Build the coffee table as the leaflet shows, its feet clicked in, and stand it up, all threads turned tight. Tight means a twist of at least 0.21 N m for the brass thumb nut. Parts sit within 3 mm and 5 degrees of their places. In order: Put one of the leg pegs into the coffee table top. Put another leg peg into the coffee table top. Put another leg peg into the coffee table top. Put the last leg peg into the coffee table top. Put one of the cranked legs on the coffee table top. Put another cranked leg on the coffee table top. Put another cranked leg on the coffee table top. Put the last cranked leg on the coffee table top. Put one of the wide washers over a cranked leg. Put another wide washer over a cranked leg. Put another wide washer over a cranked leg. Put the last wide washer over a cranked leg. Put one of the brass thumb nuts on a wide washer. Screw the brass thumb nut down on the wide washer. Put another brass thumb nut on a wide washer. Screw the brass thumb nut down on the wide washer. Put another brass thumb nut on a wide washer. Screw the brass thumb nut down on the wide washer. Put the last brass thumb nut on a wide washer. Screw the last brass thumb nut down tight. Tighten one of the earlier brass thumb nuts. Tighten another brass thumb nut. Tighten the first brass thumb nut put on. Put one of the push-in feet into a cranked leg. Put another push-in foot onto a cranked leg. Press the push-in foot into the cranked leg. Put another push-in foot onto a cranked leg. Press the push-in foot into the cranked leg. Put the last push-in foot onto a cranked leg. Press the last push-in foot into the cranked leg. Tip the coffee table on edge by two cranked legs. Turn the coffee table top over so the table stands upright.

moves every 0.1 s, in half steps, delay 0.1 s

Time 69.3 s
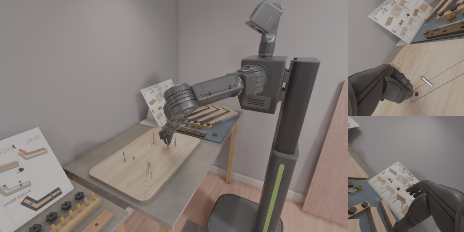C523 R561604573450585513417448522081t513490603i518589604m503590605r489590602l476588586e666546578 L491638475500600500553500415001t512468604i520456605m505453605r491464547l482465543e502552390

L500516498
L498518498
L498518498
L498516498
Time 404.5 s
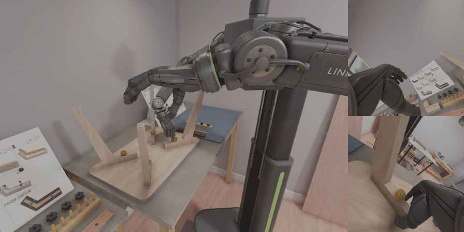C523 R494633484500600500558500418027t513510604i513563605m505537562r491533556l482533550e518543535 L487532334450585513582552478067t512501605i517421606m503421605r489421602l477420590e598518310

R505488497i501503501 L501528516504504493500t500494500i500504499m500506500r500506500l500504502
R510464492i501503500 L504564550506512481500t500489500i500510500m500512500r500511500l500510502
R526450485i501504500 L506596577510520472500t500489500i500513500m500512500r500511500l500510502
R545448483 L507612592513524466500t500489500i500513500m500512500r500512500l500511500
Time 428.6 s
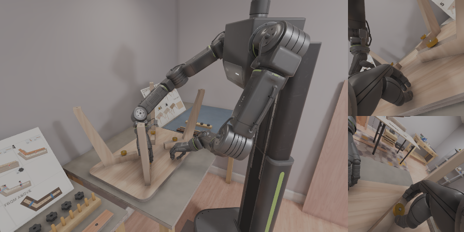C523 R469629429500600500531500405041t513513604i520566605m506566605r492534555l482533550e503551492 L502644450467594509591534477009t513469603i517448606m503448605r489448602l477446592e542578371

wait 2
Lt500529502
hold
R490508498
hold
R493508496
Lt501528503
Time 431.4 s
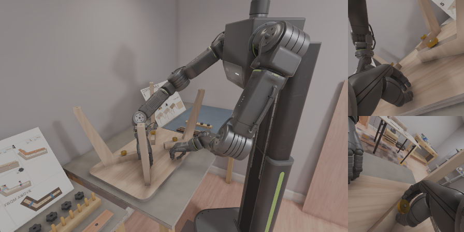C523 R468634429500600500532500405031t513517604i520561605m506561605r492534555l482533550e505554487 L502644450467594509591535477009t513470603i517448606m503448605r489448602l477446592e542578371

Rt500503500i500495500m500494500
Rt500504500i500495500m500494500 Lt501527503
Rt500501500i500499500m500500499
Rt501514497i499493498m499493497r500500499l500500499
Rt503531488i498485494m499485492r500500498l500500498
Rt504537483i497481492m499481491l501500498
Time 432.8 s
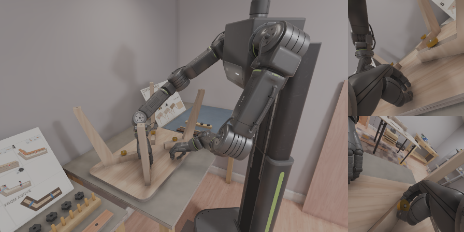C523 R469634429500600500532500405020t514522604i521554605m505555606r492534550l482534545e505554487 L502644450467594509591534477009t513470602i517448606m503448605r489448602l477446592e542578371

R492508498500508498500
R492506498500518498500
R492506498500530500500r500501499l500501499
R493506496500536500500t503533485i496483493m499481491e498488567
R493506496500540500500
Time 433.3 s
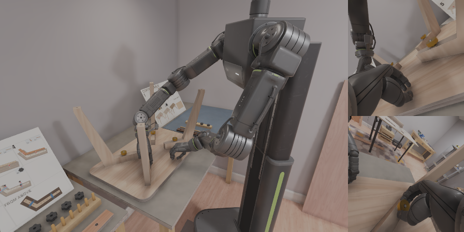C523 R469634429500600500523500403020t513522604i521554605m505556606r492534548l482534543e505554490 L502644450467594509591534477009t513470602i517448606m503448605r489448602l477446592e542578371

R492506498500542500500t505537481i497481492m500479489r499501499l500501500
R490506498500540500500t506540478i498478491m501477488 Lt501526504
R490506498500536500500t506542476i497477490m503477487
R492506498500530500500i495478490r500501500
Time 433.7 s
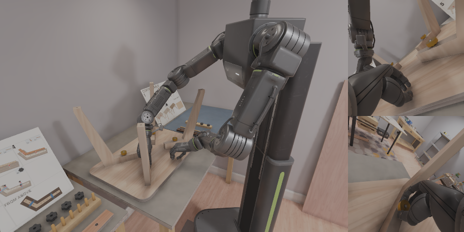C523 R469634429500600500500500400019t512523604i522553605m501555605r491535547l482535543e504552496 L502644450467594509591535477009t513470602i517448606m503448605r489448602l477446592e542578371

R492506498500526500500t505538480i494482492m500479489r500501499
R492506498500522500500t505533485i495485494m500481491
R490506498500522500500t508537481i496483492m500479489 Lt501527503
R488508499500522500500t509540478i495480491m499477488
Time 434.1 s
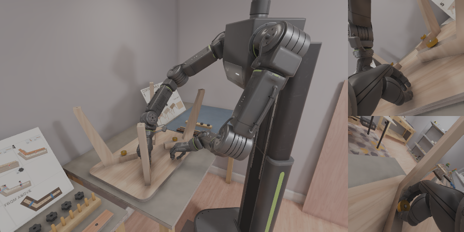C523 R469634429500600500483500401019t509522604i522552605m505556606r491536547l482535543e503550499 L502644450467594509591535477008t513469603i517448606m503448605r489448602l477446592e542578371

R488508499500522500500t510542475i495479490m501475486e486470519 Lt501528503
R488508497500522500500t509538479i494480491m503479489
R490508498500522500500t509539479 Lt501529502
R492508498500522498500t510542475i496477489m500477487
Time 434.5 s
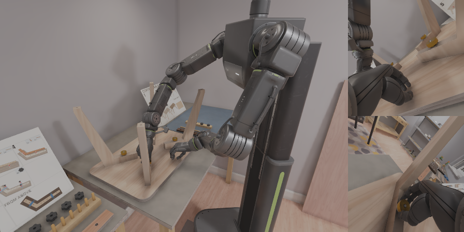C523 R469634429500600500470500404019t510522604i521553605m504555605r491536547l482535543e502547499 L502644450467594509591534477009t513469603i517448606m503448605r489448602l477446592e542578371

R492506498500522498500e506498530 Lt501530502
R492506498500522498500e513508534
R492506498500522500500
R492506498500522500500
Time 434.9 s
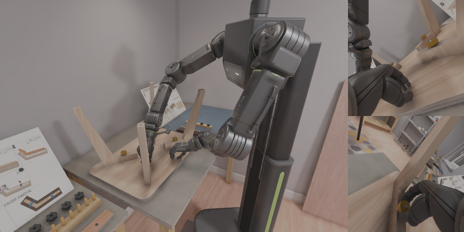C523 R469634428500600500457500410019t507522604i519553605m506556605r491536547l482535543e502548500 L502644450467594509591535477010t513470603i517448606m503448605r489448602l477446592e542578371

R490504500500522500500t514542475i498479490
R490504500500520500500
R490504500500514498500 Lt501528503
R492506500500510498500t515543474i497479490
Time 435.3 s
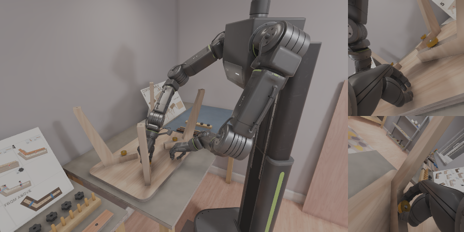C523 R469634428500600499448500414019t507522604i519552605m506556605r491536547l482535543e505551502 L502644450467594509591535477010t513470603i517448606m503448605r489448602l477446592e542578371

R492504500500510500500
R492504500500510500500
R492504498500510500500t516542475i495479490
R494504499500512500500 Lt500527503
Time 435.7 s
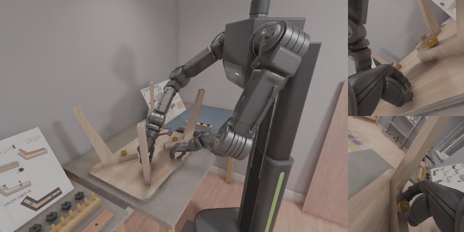C523 R469634428500600499443499418019t508523603i522551605m507556605r491536547l482535543e507553503 L502644450467594509591534477010t513470603i517448606m503448605r489448602l477446592e542578371

R494504499500516498500
R494504499502516498500
R494504499502514500500
R494506499500510500500
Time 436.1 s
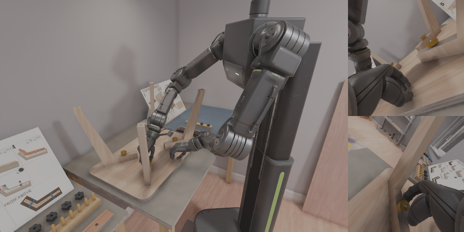C523 R469634428500600500438500422019t511522604i520552605m507556605r491536547l482535543e509556503 L502644450467594509591534477009t513470603i517448606m503448605r489448602l477446592e542578371

R494506499500510500500t514543474i496478489m497475487 Lt501526503
R494504499500510500500
R494504499500498500500
hold
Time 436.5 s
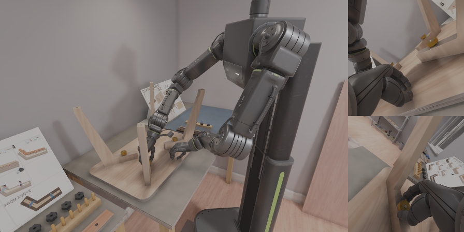C523 R469634428500600500433500425019t513522604i521552605m506556605r491536547l482535543e510557503 L502644450467594509591534477009t513470602i517448606m503448605r489448602l477446592e542578371

hold
Lt500526504
Lt500525504
Rt506525491i497488496m499487495
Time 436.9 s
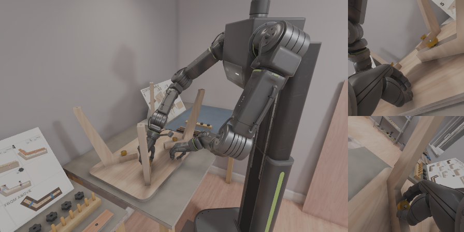C523 R469634428500600500436499423019t514522604i521552605m505556605r491536547l482535543e510557504 L502644450467594509591534477009t513470603i517448606m503448605r489448602l477446592e542578371

Rt499500500i500499500m500499500
Rt500499500i500501500m500501500
Rt500499500i500501500m500501500 Lt501526503
Rt501499499i500502499m500501499 Lt500527503
Rt501498499i500502499m500502499
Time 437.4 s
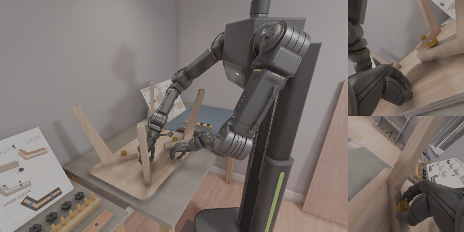C523 R469634428500600499435499424024t513519604i521555605m505558606r491536547l482535543e510557504 L502644450467594509591534477009t513469603i517448606m503448605r489448602l477446592e542578371

Rt500493500i500509500m500508499r500499503l500498502 Lt500528503
R497506497t500492500i500512500m500510499l500499502
Rt499495500i499509500m500506500r500498506l501498505
Rt499499500i499503500m500501500r500499503l500500503 Lt501529502
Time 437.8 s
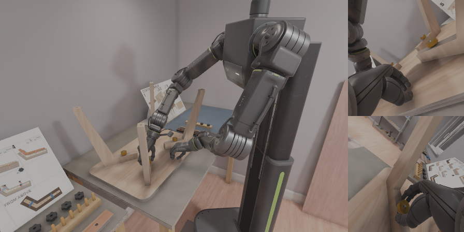C523 R469634428500600500435499424037t513514604i521563605m505565605r491535549l481534544e510557504 L502644450467594509591534477009t512469603i517448606m503448605r489448602l477446592e542578371

Rl500500502
Rr500500502l500500501
L499522494t500529503
R497504497l501500501
R497504497500484498500r500500502l500500501
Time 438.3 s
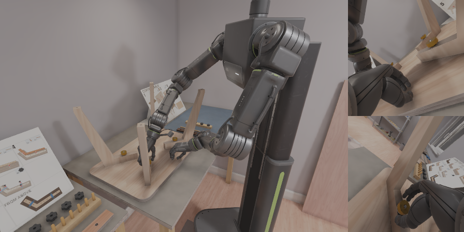C523 R469634428500600499435499424040t513513604i520566605m505566605r492534553l482533548e510557504 L502644450467594509591534477010t513470602i517448606m503448605r489448602l477446592e542578371

R497508497500456498500l500500501 Lt501528503
R494510499500438498500l500500501
R487508501502436500500e441418481
R483506504502444502500e467450491 Lt501528503
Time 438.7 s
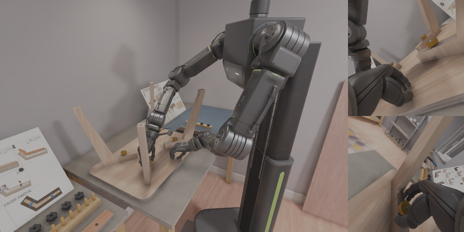C523 R470635428501600500456500410040t513513604i520566605m505566605r492534555l482533549e502547499 L502644450467594509591535477009t513470603i517448606m503448605r489448602l477446592e542578371

R487502503502444500500e504502511
R491502502500434500500
R494504501500420498500
R494506499498414500500 Lt500527503
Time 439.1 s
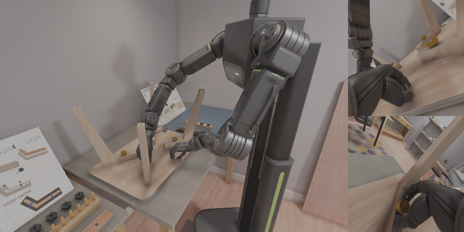C523 R469634429500600501490501400040t513513604i520566605m505566605r492534555l482533549e503551496 L502644450467594509591535477009t513470603i517448606m503448605r489448602l477446592e542578371

R493506496498422500500
R495506497498450500500
R495506497
hold
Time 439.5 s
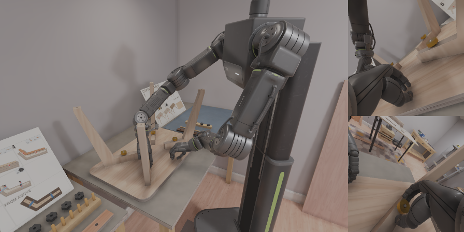C523 R469634429500600500528500404040t513513604i520566605m505566605r492534555l482533549e504553489 L502644450467594509591535477009t513470603i517448606m503448605r489448602l477446592e542578371

hold
hold
R491508496
R491508496500498500500
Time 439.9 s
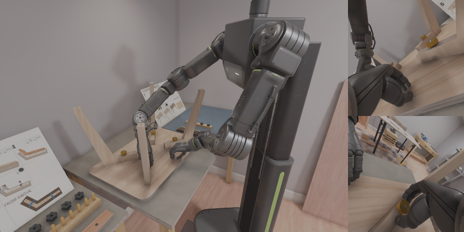C523 R469634429500600500531500405040t513513604i520566605m505566605r492534555l482533549e504553488 L502644450467594509591535477009t513470603i517448606m503448605r489448602l477446592e542578371

R490508498
hold
hold
hold
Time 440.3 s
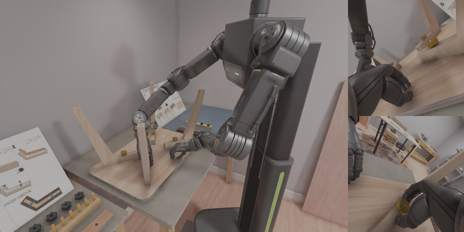C523 R469634429500600500532500405040t513513604i520566605m505566605r492534555l482533549e504553487 L502644450467594509591535477009t513470603i517448606m503448605r489448602l477446592e542578371

Rt500503500i500497500m500498500l501499501
Rt500505500i500495500m500496500
Rm500496500
Rt500504500i500495500m500496500 Lt501526503
Rt500503500i500496500m500496500
Rt500503500i500496500m500496500
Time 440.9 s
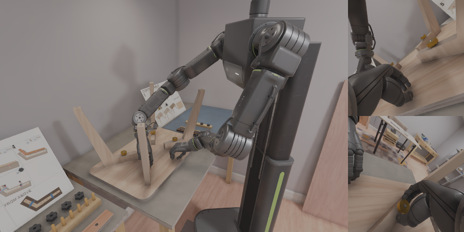C523 R469634429500600500532500405031t513518604i520560605m505562605r492534555l482532550e504553487 L502644450467594509591535477009t513470603i517448606m503448605r489448602l477446592e542578371

Rt500503500i500496500m500496500
Rt500503500i500496500m500496500
Rt500501500i499500500m500498500
Rt501516496i499493498m500493497r500500499l500500499
Rt503532487i498484494m499485493r500500497l500500498
Rt506542476i497477490m499479489l501500498
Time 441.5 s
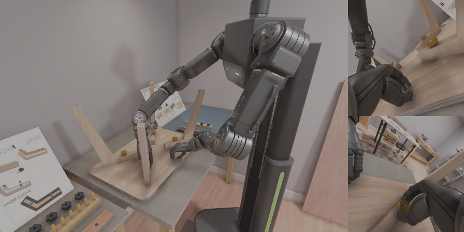C523 R469634429500600500532500405022t513522604i520556605m505557605r492534555l482532550e504553487 L502644450467594509591535477009t513470602i517448606m503448605r489448602l477446592e542578371

Rt505540477l501500498
Rt505541477i496477491m499478489r500500498l501500498
Rt505540477r500500498
Ri495479491r500500498l500500498 Lt501526504
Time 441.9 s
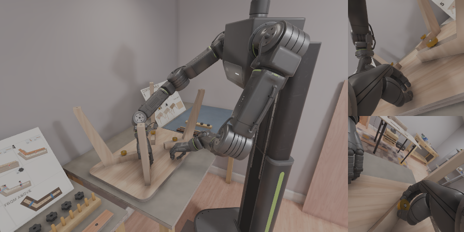C523 R469634429500600500532500405017t514523604i527550604m506556604r492534551l483533547e504553487 L502644450467594509591534477009t513470602i517448606m503448605r489448602l477446592e542578371

Rt505541476i490484493m498477489r500500498l500500498
hold
Ri493483492m499476488r500500498l500501498 Lt501526503
R487508493500504500500i496479490r500501498 Lt501527503
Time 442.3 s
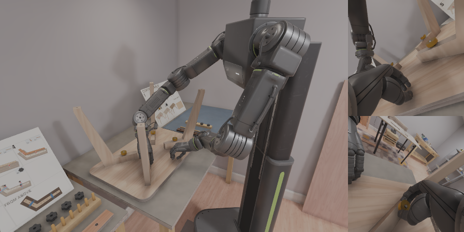C523 R469634429500600500532500405019t512524604i520553605m505557605r492534550l482533545e504553487 L502644450467594509591535476008t512469603i517448606m503448605r489448602l477446592e542578371

R487508493500508500500 Lt501528502
R489508494500512500500
R489506494500516500500i491487494r500501499l500501499 Lt501529502
R490506492500518500500
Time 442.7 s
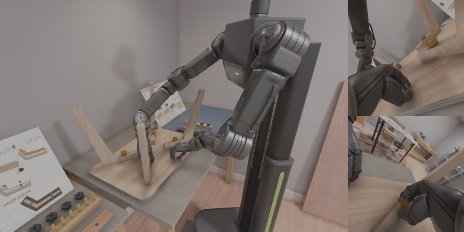C523 R469634429500600500528500404016t512524604i526547603m504557605r492535548l482534544e504553488 L502644450467594509591535476009t512469602i517448606m503448605r489448602l477446592e542578371

R489506494500518500500t508541476i492485493 Lt501529503
R486506491500518500500e495488542
R486506491500518500500t511540476m501475487r499501499l500501500
R485506493500518500500 L499522494
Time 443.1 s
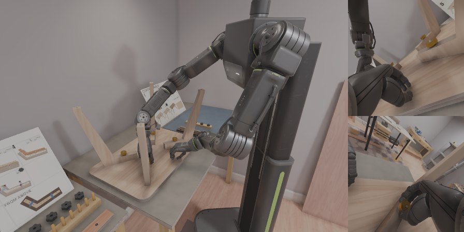C523 R469634429500600500519500402016t510524604i523548604m503557605r492535547l482535543e504553491 L502644450466594509591535477009t512469602i517448606m503448605r489448602l477446592e542578371

R487506493500520500500 Lt502529503
R487506493500520500500
R487506493500518500500
R487506493500518500500t513541475i493485492m498474486
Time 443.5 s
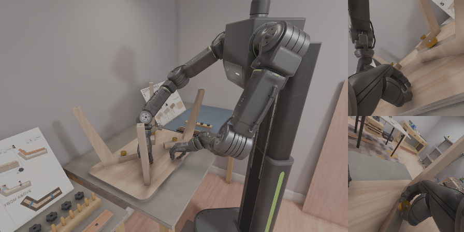C523 R469634429500600500508500400016t508524603i524547603m506558605r491536547l482535543e504552495 L502644450466594509591535477009t512469602i517448606m503448605r489448602l477446592e542578371

R487506493500518500500 Lt503529503
R487506493500520500500
R487506493500520500500
R487506495500520500500t515541474 Lt503528504
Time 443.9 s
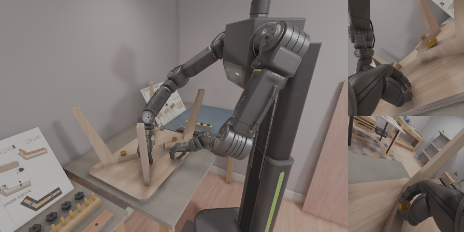C523 R469634429500600500499500400015t508525603i523546603m506558605r491536547l482535543e504552496 L502644450466594509591535477008t512469602i517448606m503448605r489448602l477446592e542578371

R487506495500518500500
R487506495500518500500 Lt504528504
R487506495500520500500
R485506495502520500500t517540474i493486492m497472485e487472524 Lt504529503
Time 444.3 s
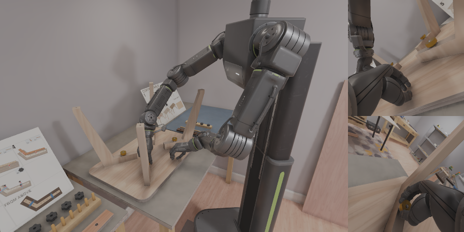C523 R469634429500600500489500401015t508525603i523546603m506559605r491536547l482535543e504551498 L502644450466594509591535477008t511468603i517448606m503448605r489448602l477446592e542578371

R485506495500520500500e486470519 Lt504530503
R485506495500518500500e486472517
R487506495500514500500
R487506495500510500500 Lt505530503
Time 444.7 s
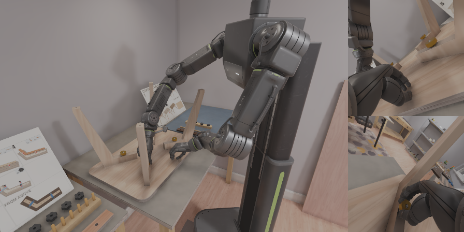C523 R469634429500600500480500402014t510525603i524545603m508559605r491536547l482535543e502548498 L502644450466594509591535477008t511469602i517448606m503448605r489448602l477446592e542578371

R487506495500510500500 Lt505531503
hold
R486506497500508500500
R484508497502508500500
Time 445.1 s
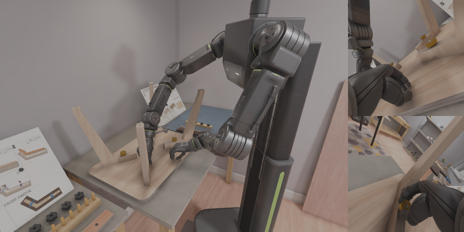C523 R469634429500600500476500403014t510525603i524545603m508559605r491536547l482535543e501547498 L502644450466594509591535477008t511469602i517448606m503448605r489448602l477446592e542578371

R484508497502510500500 Lt505531503
Rt516541474m496471484 L501522496
R484508497500508498500
R484508497500508498500e498492518 Lt506532503
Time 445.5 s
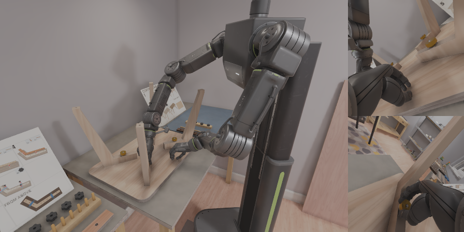C523 R469634429499600500473500404014t510525603i524545602m507559605r491536547l482535543e500545498 L502644450466594509591535477008t511469602i517448606m503448605r489448602l477446592e542578371

R484508497500510500500
R484508497500510500500
Rt505536476i494487493m498468481
R488508510502508498500t495523485i492486494m498478490
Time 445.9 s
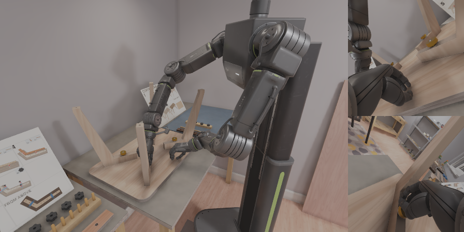C523 R469635427500600500469500405000t524543597i524546602m505550603r491536547l482535543e500545497 L502644450466594509591535477008t514469603i517448606m503448605r489448602l477446592e542578371

R489506514500508500500i493483493
R489504514500508500500t497522485i495479491m499482491 Lt501532502
R489506512500506500500t498522484i491478490m497479488
R490508510502508498500t499522483i493476488 Lt500532502
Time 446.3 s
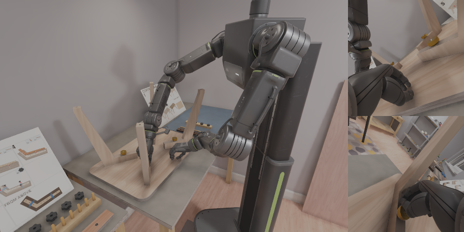C523 R469634427500600500466499406000t520546597i521549605m505548604r491536547l482535543e500545498 L502644450466594509591535477008t515469602i517448606m503448605r489448602l477446592e542578371

R490508510502512498500i494475488m498478487
R492508510500516498500t500522483 Lt499532503
R494506511500518500500i494474487 L503522495t498531503
R494506509502518500500t501523482m498479487 L503524495t497530503
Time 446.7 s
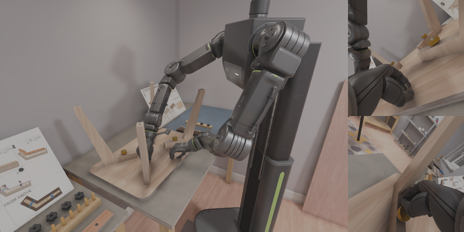C523 R469634427500600499460500409000t519546598i521549606m506546604r491536547l482535543e501546499 L502644450467594509591535477009t517470602i517448606m503448605r489448602l477446592e542578371

R494506509502518500500t501524482 Lt496530504
R492508509502518500500i494474487 Lt495529504
R492508509502518500500t501524481m498479486
R492508509502518498500i493472486m498479486 Lt494530503
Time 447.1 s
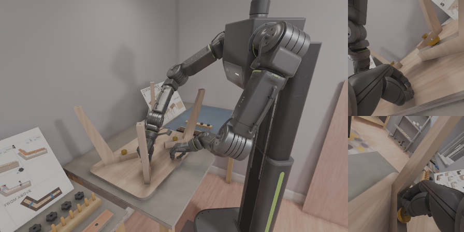C523 R469634427500600500451500413000t517547598i520549606m505545605r491536547l482535543e504550501 L502644450467594510591535477007t517468602i517448606m503448605r489448602l477446592e542578371

Rt502524481 Lt493530503
R494506511 Lt492531503
R494506509500504500500t502525480 Lt491531503
Rt503524481 Lt490531503
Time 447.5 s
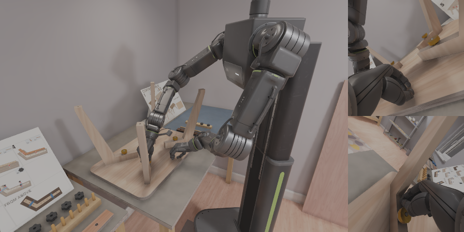C523 R469634427500600500446500416000t515549598i521546606m506544605r491536547l482535543e506553502 L502644451467594510591535477007t517468602i517448606m503448605r489448602l477446592e542578371

Rt503515489i495483491m498483489r500501498l500501498 Lt489531502
Rt501508495i496489494m499486492 Lt488532502
R494504499500500500500t499500500i498493496m499490495 Lt488532502
Rt499493504i499498498m500494497r500501498l500501499 Lt487532502
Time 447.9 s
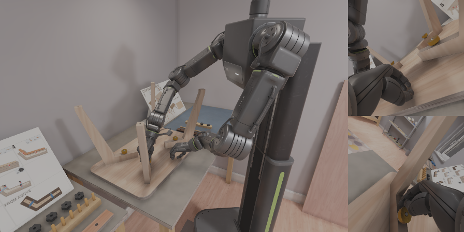C523 R469634427500600499445499416000t514550597i521540603m505545605r491537545l481536541e506553502 L502644451467594510591535477008t516468602i517448606m503448605r489448602l477446592e542578372

Rt498485507i500504501m501498499r500501499l500500499
Rm500498499r500500502l501499502 Lt487532502
Rt497487505r500499504l501498503 Lt487532502
Rt497487505i501502501m500498499r500499502l501499502 Lt487532502
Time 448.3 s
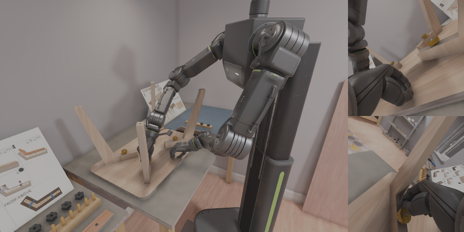C523 R469634427500600498445499416000t514547599i521541603m505545606r491537546l481536542e506553502 L502644451467594510591535477007t515468602i517448606m503448605r489448602l477446592e542578372

Rt497480506i502509503m501505500r500498503l501498502
Rt496470506i503519503m501515500r500499505l501498506 Lt486532502
Rt496465505i502524502m500520500r500499507l500499504
Rt497465504l500499503
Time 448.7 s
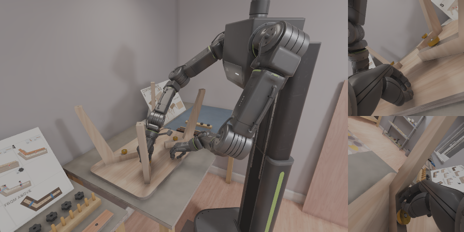C523 R468633426500600498445498416000t514541600i523554606m506554605r492534551l482533546e506553502 L502644451467594510591535477008t515468602i517448606m503448605r489448602l477446592e542578371

Rt498463503i498509499r500499503l500500501 Lt485532501
Rt498460503m500503500l500500501 Lt484533501
Rt498456503i498507500r500500501l500500501 Lt483533500
Rt498453502l500500501 L497524487
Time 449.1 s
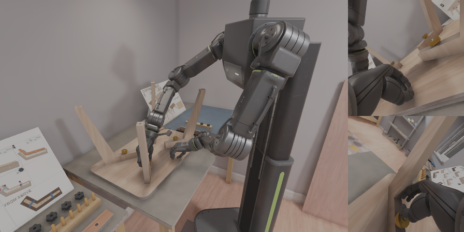C523 R468633426499600498446498416017t514534599i520562605m505566605r492534555l482533548e506553501 L502644451467594510591535477008t516469603i517448606m503448605r489448602l477446592e542578371

Rt498453502i499508500l500500501 L497524487t482534499
Rt499453501
R503514513t500455500i500507500l501500501 Lt481533500
Rt500456500
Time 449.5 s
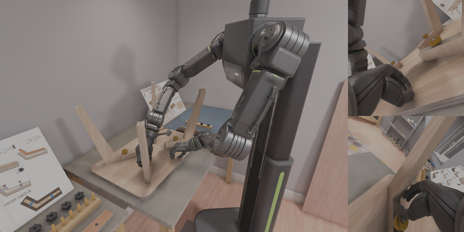C523 R467633425499600498446498416022t515531601i519566605m505566605r492534556l482533549e506553501 L502644451467594510591534477010t516471603i517448606m503448605r489448602l477446592e542578372

Rt500458500 Lt480532499
R503510515t501460500i501499500
R503496515t501461500i501497500 L497524485
R503486515503494497500t502463500 Lt479531499
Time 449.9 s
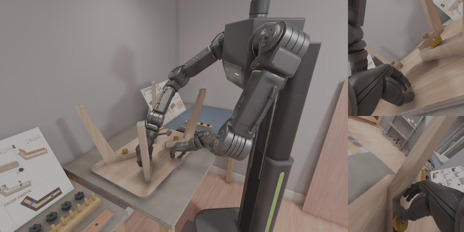C523 R468632425499600498446498416025t516530602i520569605m505566605r492534556l482533550e506553502 L502644451467594510591534477011t515472603i517448606m503448605r489448602l477446592e542578372

R503484515503472497500t501465500i500497500
R497494512502452498500t501482498
R488500508504440501500t497508501e465442501 Lt483530498
R484504507504438501500t496515502 Lt484530498
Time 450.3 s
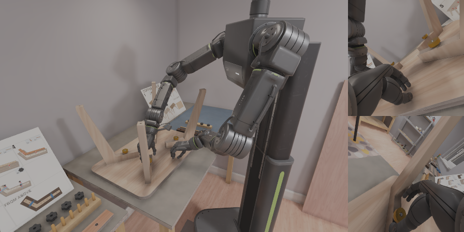C523 R470629429500600499461499408056t517497602i520566605m505566605r492534556l482533550e502546503 L503643452467594510591535477010t510471604i517448606m503448605r489448602l477446592e542578371

R488504508502434500500t496514502 Lt486528498
R492504509500428500500 L495526485t486527498
R492504509498424500500 L495524487t486526498
R492506507500424500500 Lt487525499
